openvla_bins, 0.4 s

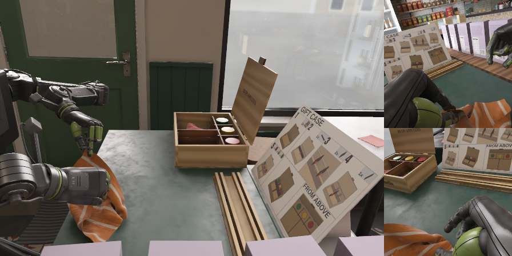R -232 135 668, -20 38 90, 97 -5 24, 14, tips 15 26 124, 15 68 125, 6 44 74, -10 40 66, -22 39 60. L -298 71 829, 19 97 -17, -93 23 27, 0, tips 14 -38 126, 17 -51 125, 6 -45 62, -10 -43 56, -22 -42 51. Base. Camera 1347, 4 -92 -38

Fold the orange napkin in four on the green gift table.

128 128 128 128 128 128 39 128 128 128 128 128 128 128 128 128 128 128 128 128 128 128 140 96 138 136 115 136 0 128 128 128 128 128 128 128 128 128 128 128 128 128 128 128 128 128 128
